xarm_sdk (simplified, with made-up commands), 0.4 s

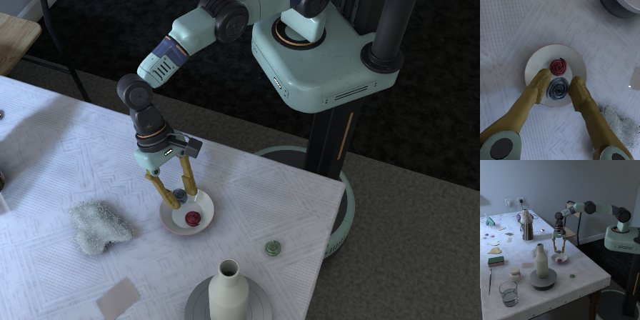R 422 224 69, -13 46 -88, 93 36 5, 27. Camera 564 754 950, -26 -52 -82, -91 42 2
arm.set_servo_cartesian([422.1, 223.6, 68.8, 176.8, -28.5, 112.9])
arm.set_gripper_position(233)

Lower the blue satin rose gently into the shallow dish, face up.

arm.set_servo_cartesian([422.9, 222.3, 63.9, 176.7, -28.2, 113.0])
arm.set_gripper_position(222)
